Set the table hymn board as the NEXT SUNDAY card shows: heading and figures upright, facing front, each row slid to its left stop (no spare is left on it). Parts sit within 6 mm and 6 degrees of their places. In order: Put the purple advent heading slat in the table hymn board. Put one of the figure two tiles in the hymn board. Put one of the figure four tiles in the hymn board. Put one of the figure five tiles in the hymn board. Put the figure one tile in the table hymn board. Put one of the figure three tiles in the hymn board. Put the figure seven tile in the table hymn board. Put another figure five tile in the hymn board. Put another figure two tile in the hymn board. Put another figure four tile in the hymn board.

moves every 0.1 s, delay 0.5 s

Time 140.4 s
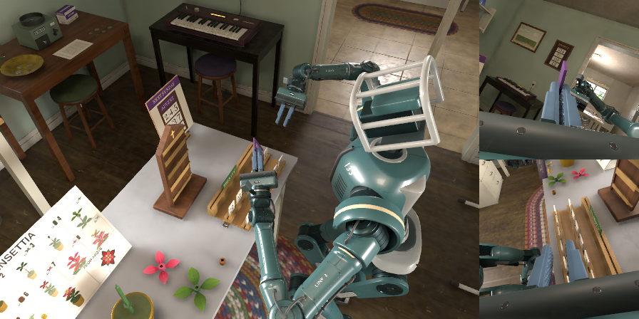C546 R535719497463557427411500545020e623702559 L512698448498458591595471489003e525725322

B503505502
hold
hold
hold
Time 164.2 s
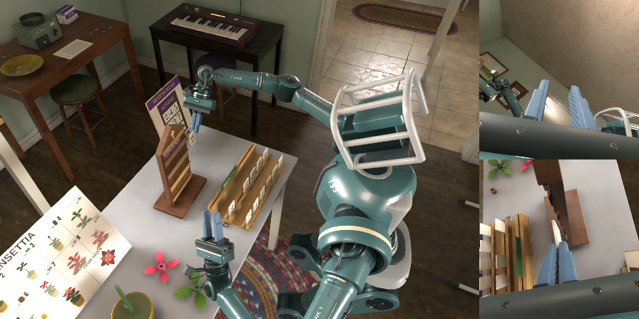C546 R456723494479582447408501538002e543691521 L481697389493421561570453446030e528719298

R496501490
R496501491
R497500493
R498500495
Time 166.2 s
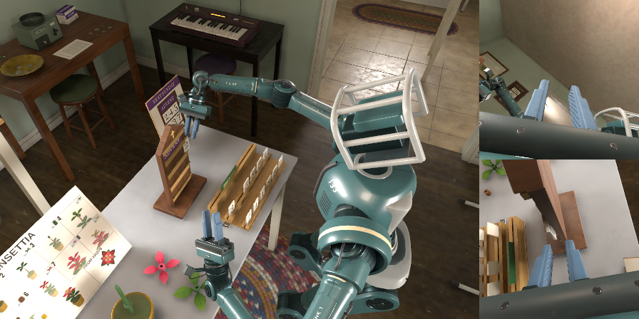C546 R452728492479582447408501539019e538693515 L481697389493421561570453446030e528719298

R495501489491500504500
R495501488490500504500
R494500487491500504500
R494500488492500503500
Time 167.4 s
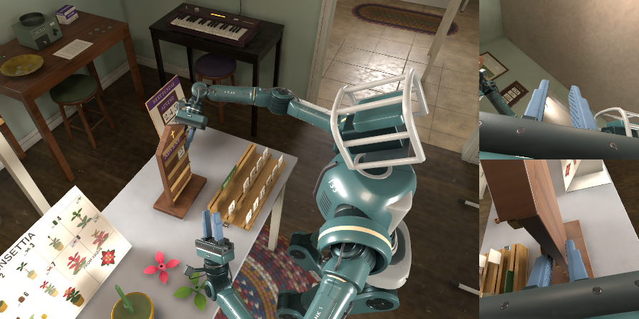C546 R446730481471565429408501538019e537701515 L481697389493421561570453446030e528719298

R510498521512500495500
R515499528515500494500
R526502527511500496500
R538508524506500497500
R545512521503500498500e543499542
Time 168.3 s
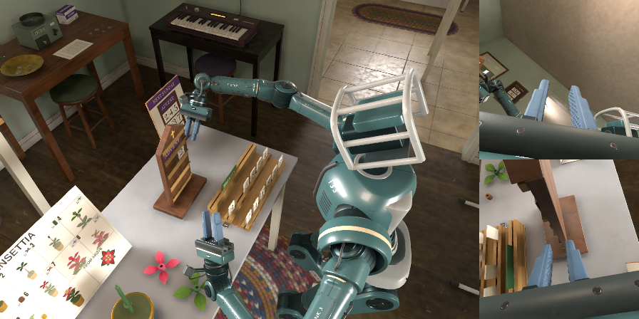C546 R456731494477580445408500538019e546696526 L481697389493421561570453446030e528719298

R551512513
R550512513500500499500
R550513513500501499500
R550514513
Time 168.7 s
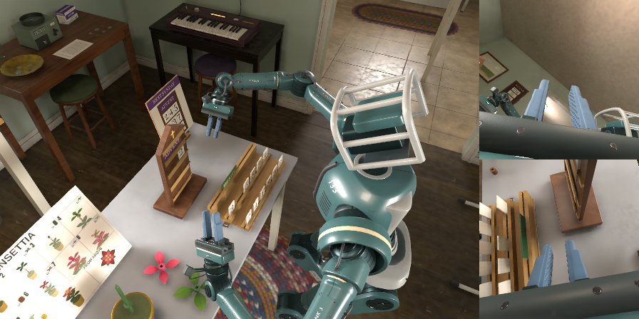C546 R475735501478582448408500539019e562697538 L481697389493421561570453446030e528719298

R550516513499501499500
R548520512499501499500
R545523512500502500500
R532524508
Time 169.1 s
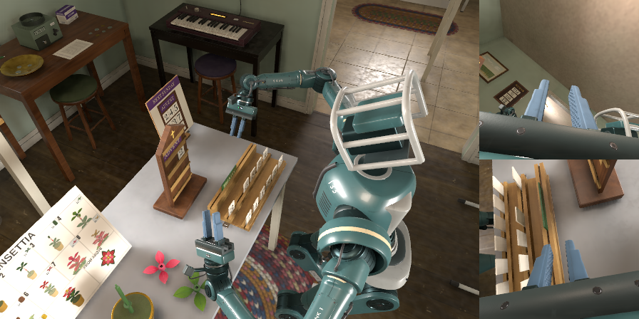C546 R500741508477582448409500540019e591701548 L481697389493421561570453446030e528719298

R517523504
R506516502500500499500
hold
hold
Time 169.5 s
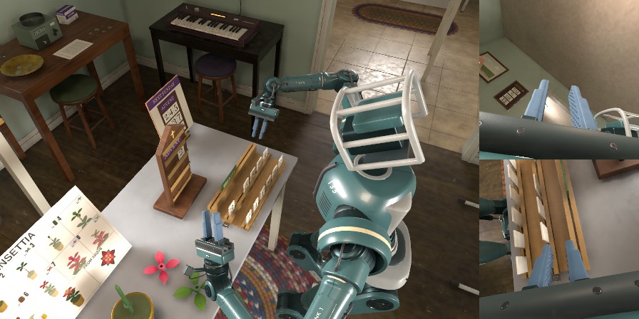C546 R522749513476582448410500543019e613704548 L481697389493421561570453446030e528719298

hold
hold
R499506500
R499513500
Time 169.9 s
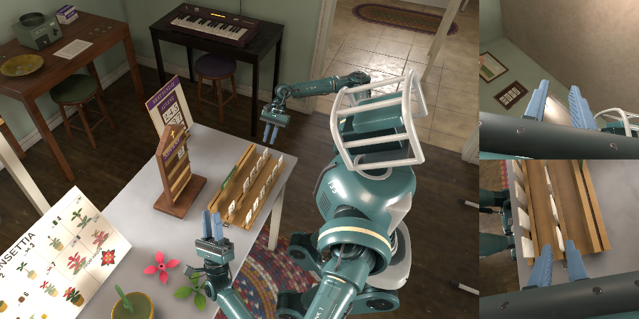C546 R529757515475582448410500544019e618705547 L481697389493421561570453446030e528719298

R499516499
R499516499
R500512500
R500507500
R500504500
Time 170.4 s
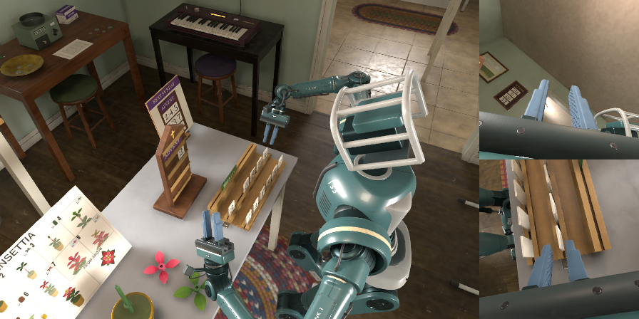C546 R529759515475582448410500544019e617705547 L481697389493421561570453446030e528719298

hold
R500500500
R500499500500500500480
hold
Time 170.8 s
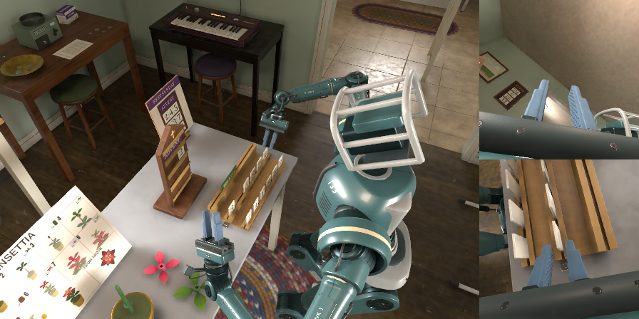C546 R528765515475582448410501544019e616705548 L481697389493421561570453446030e528719298

R500500500
hold
R500498500
R500489500
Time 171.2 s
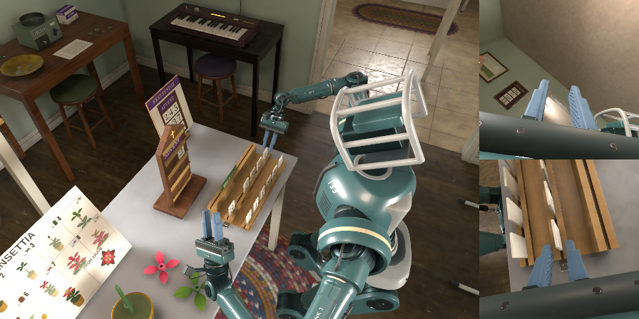C546 R528766515475582448410501544019e616705548 L481697389493421561570453446030e528719298

R500477499
R499462499
R495453498500499500500
R481457494e479494504
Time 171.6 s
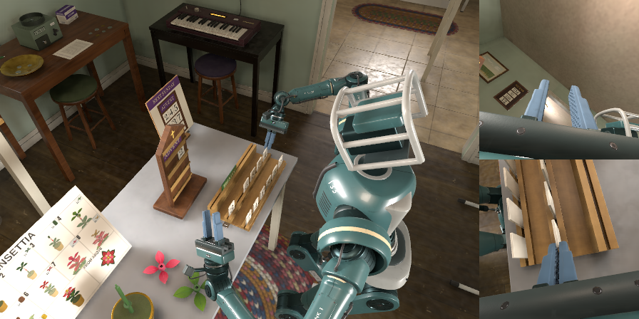C546 R528766515475582448410500543003e616705548 L481697389493421561570453446030e528719298

R466466490e462492504
R456473487500499500500e453491503
R452479486500498500500e449490500
R451482486
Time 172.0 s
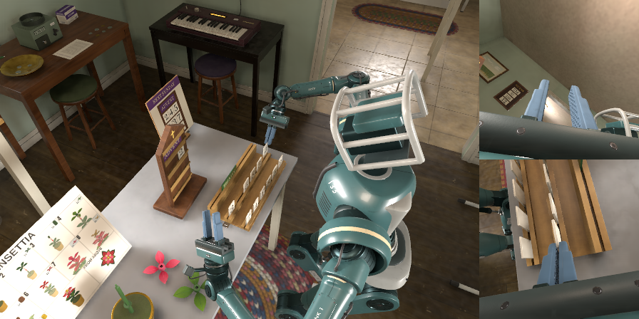C546 R528756515475582449410500544002e617705547 L481697389493421561570453446030e528719298

R450483486500499501500
R450485485
R451487485500499501500
R449487485
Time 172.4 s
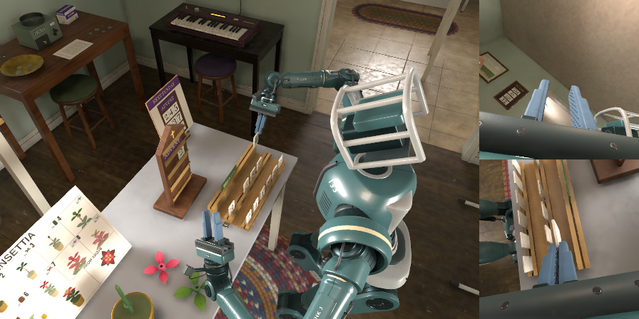C546 R512738510477582448409501542002e597700549 L481697389493421561570453446030e528719298

R449488485500499501500
R450488486
R452488487
R461491489500500500500
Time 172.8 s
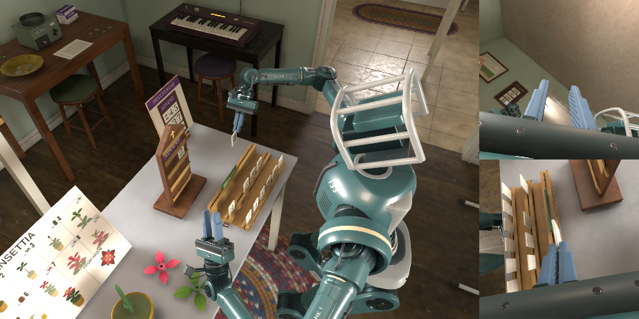C546 R493732505478582448408501540002e579697546 L481697389493421561570453446030e528719298

R473494493
R486497497
hold
R499501501
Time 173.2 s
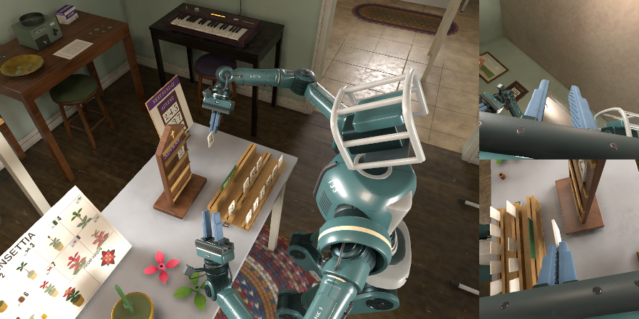C546 R468726497479582447408501538002e552693530 L481697390493421561570453446030e528719298

hold
hold
R497500500
R493500501
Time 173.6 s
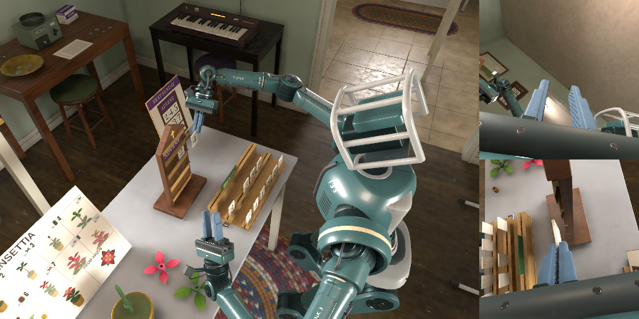C546 R458723494479582447408501538002e544692523 L481697389493421561570453446030e528719298

R493500499
R494500497
R495500495
R495500493
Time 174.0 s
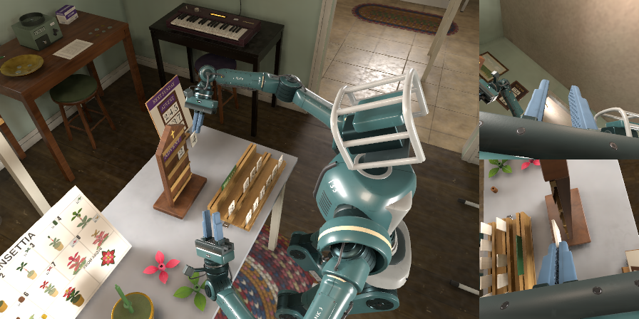C546 R458723494479582447408501538002e543692522 L481697389493421561570453446030e528719298

R495500492
R496500491
R496501490
R496501491
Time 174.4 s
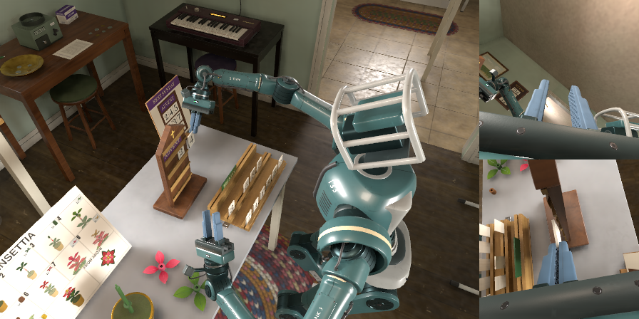C546 R455723494479582447408501538002e540692519 L481697389493421561570453446030e528719298

R497500493
R498500495
R499500496
R500500498500500500517
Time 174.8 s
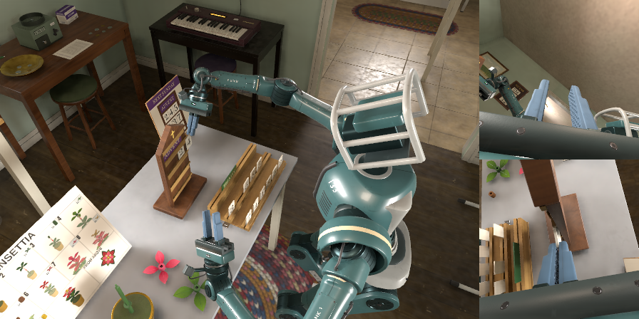C546 R453723490479582447408501538002e539692516 L481697389493421561570453446030e528719298

hold
hold
hold
R500501502
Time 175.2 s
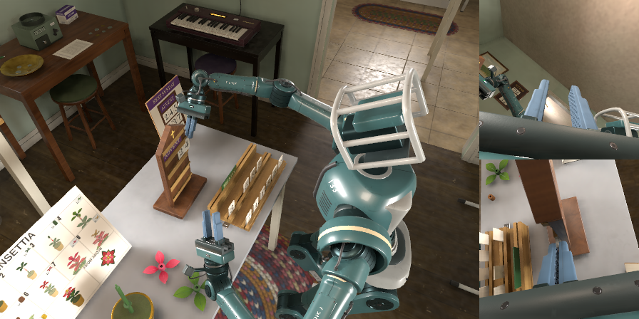C546 R452723487479582447408501538002e538692515 L481697390493421561570453446030e528719298

R501504506
R502507511
R500509512
R499509510
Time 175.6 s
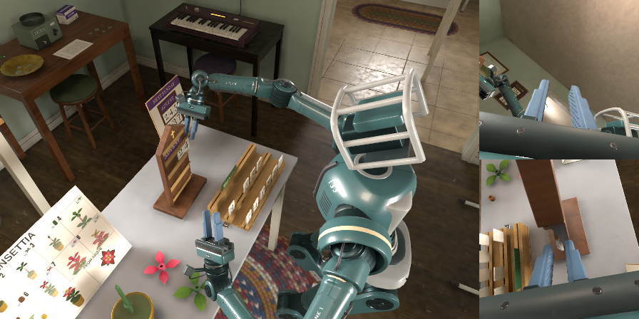C546 R452724487479582448408500539019e538692515 L481697389493421561570453446030e528719298

R498509506
R497507502
R496504497499500500500
R496502493497500501500
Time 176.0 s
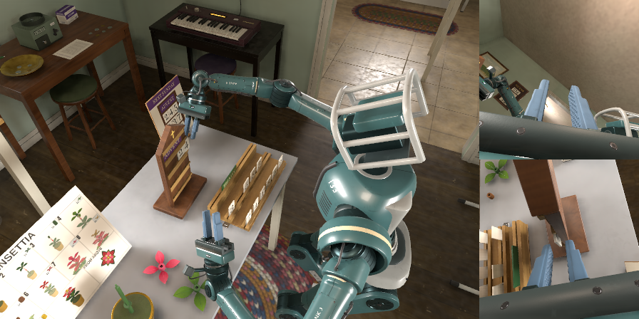C546 R452726490479582447408501539019e538693516 L481697389493421561570453446030e528719298

R497501492495500502500
R497501491493500503500
R495501489491500504500
R494501487490500505500
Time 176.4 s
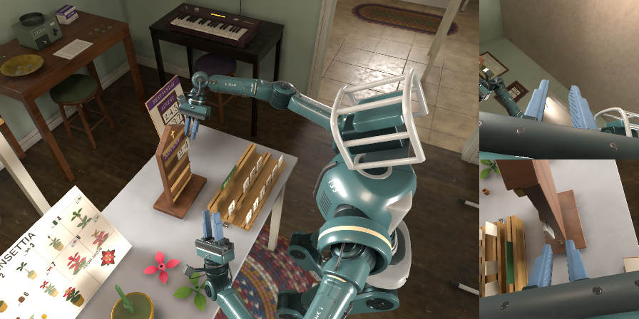C546 R451729492479582447408501538019e537694515 L481697390493421561570453446030e528719298

R494501486490500504500
R494500488492500503500
R495500490495500502500
R497500492497500502500
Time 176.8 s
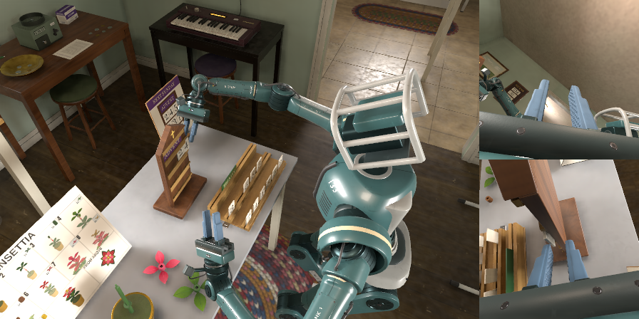C546 R449730488476576440408501538019e537698515 L481697389493421561570453446030e528719298

hold
R499500499
hold
hold
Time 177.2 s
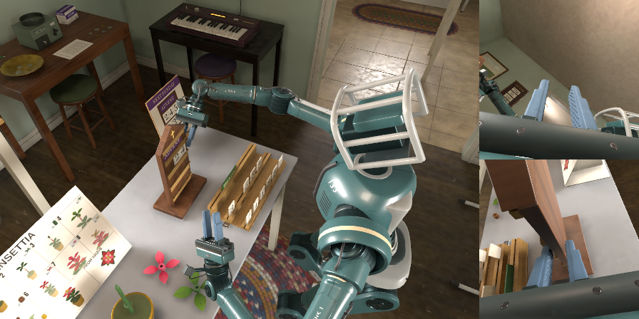C546 R447730482472566431408501538019e537702515 L481697389493421561570453446030e528719298

hold
R503500506503500498500
R505499513507500497500
R508498520511500496500
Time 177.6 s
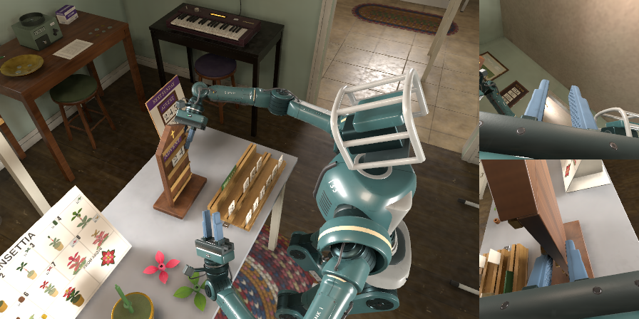C546 R446730481471565429408500538019e537702515 L481697389493421561570453446030e528719298

R513498524513500494500e505482504
R522504516512500495500
R530509505509500497500
R537513497506501498500
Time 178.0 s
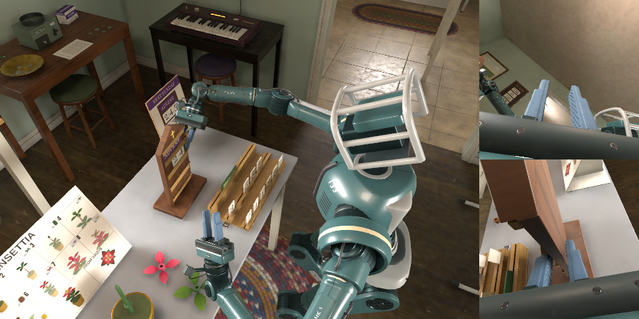C546 R447730482473568432407501538019e537700515 L481697389493421561570453446030e528719298

R542515491503501498500
R544515486501500499500
R545515484
R545515483499500500500
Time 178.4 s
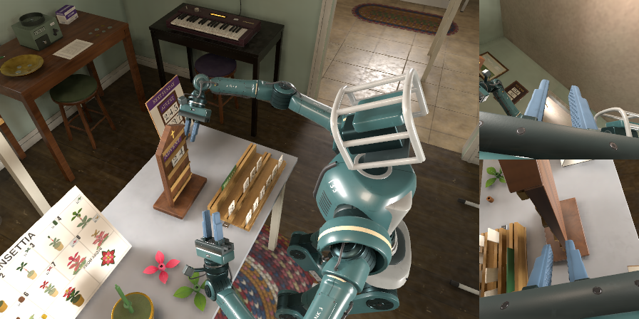C546 R454731490477580445408500538019e544696523 L481697389493421561570453446030e528719298

R545515482499501500500e532503518
R544516483e531501515
R543517483499501500500
R541521484499502499500
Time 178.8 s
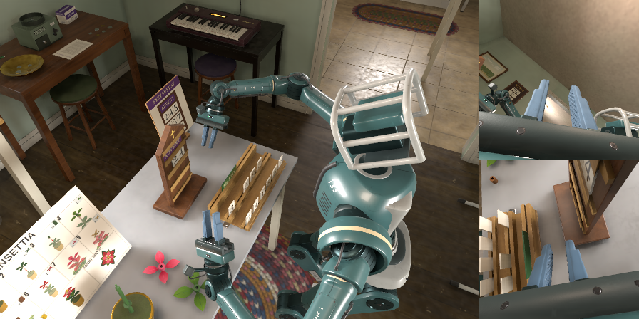C546 R471736487478583449408500539019e556697534 L481697389493421561570453446030e528719298

R538525486
R528526489499501499500
R515524494
R505516498500500500500
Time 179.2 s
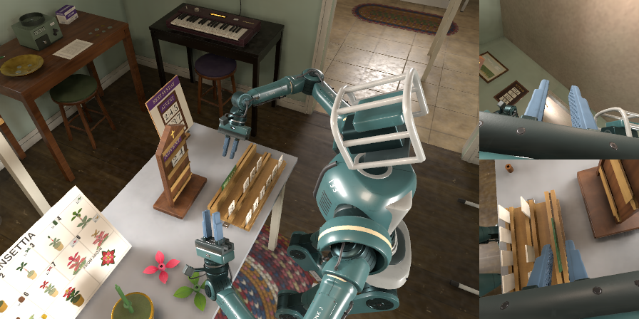C546 R493744479476583449409499541019e574699544 L481698389493421561570453446030e528719298

R502507500
hold
hold
R499501500
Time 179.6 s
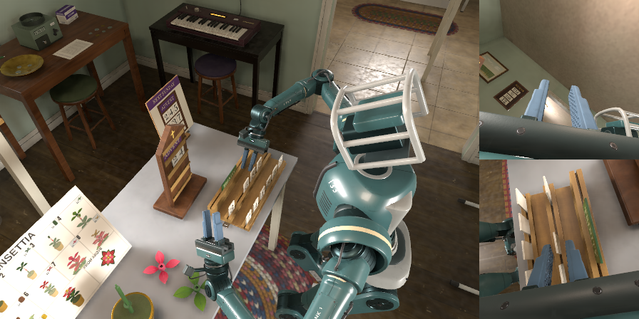C546 R507754473476582448410500543019e581702546 L481697389493421561570453446030e528719298

R499506500
R500512501
R500515501
R500515501
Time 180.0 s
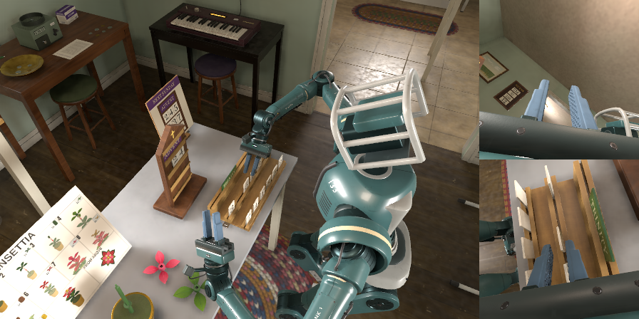C546 R508758473476582448410500543019e582704547 L481697389493421561570453446030e528719298

R500512501
R500507501
R500503500
hold
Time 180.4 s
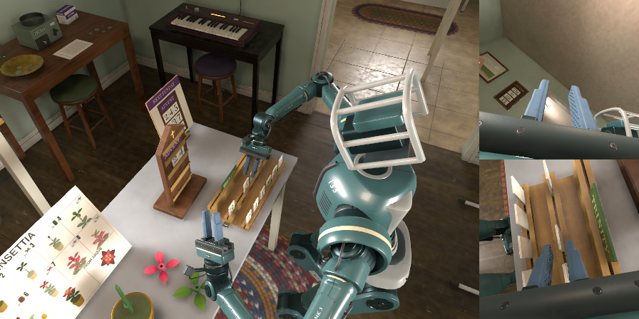C546 R508762473476582448410500543019e581705547 L481697389493421561570453446030e528719298

hold
R500500500500500500480
hold
hold
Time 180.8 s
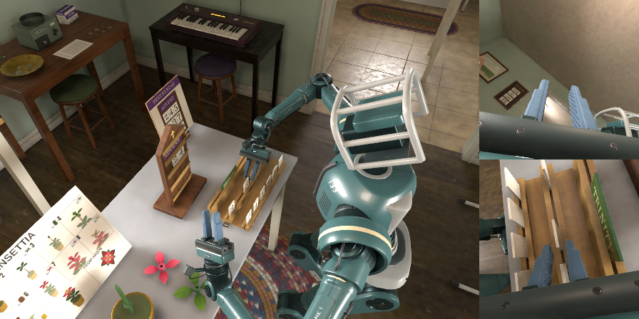C546 R508766473476582448410500543019e581706546 L481697389493421561570453446030e528719298

hold
R500498500
R500490500
R500479500e501490501
R499465500
